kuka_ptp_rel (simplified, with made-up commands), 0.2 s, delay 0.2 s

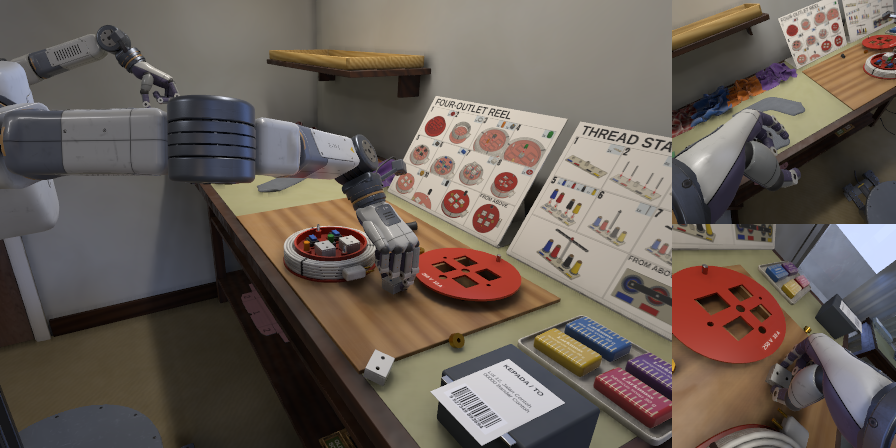R joints 98 48 -114 79 65 -89 117, 615 -439 827, 0 0 -100, 11 -99 0, 16, tips 15 25 124, 15 68 125, 6 44 74, -10 40 66, -21 39 59. L joints 69 96 -49 116 114 -68 16, 422 360 1030, -10 -36 -93, -97 23 2, 27, tips 15 -14 124, 21 -77 125, 6 -34 76, -9 -32 67, -20 -34 61. Torso joints 588. Base. Camera 162 -966 1225, 49 78 -39, 85 -53 0

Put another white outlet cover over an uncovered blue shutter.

R: GRIP(0.0)
R: SET_thumb({thumb_x 0.5, thumb_y 11.3, thumb_z -3.2})
R: SET_index({index_x 1.4, index_y -11.1, index_z -4.1})
R: SET_middle({middle_x 0.1, middle_y -0.1, middle_z -3.2})
R: SET_ring({ring_x 0.1, ring_y -0.1, ring_z -1.9})
R: SET_little({little_x 0.6, little_y -0.1, little_z -1.6})
L: GRIP(26.9)
